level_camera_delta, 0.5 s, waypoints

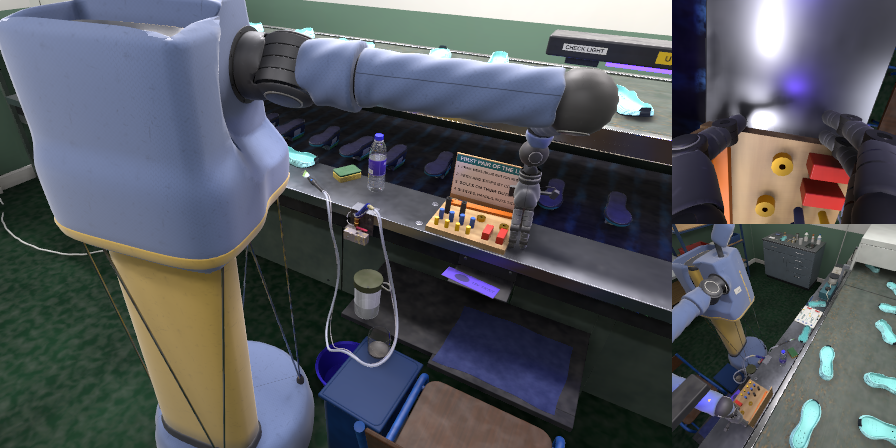R 581 787 1157, 8 100 -3, -43 1 -90, 100, tips 0 -62 177, 15 60 178, -15 61 178. Base. Camera 1562, 0 55 83, 100 -1 0

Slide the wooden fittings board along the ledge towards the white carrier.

R433500540500500500500t500500500i500500500m500500500 B500500500
